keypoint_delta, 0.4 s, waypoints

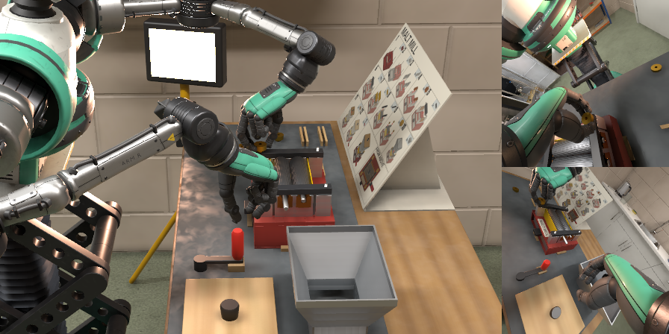R -7 655 1030, 0 100 0, 80 0 60, 18, tips 15 31 124, 23 63 125, 6 64 125, -10 40 66, -21 39 60. L 21 711 1372, 0 100 -3, 97 0 26, 18, tips 18 -31 124, 24 -63 125, 7 -64 126, -10 -42 56, -22 -42 51. Base. Camera 858, 0 49 87, 100 0 0

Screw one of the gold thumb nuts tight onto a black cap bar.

R500500499497500498504500504t500501500r500500500l499500500 L502499496507501498490501506t499505500i500496500m500495500r500500500l501500500 B500500500
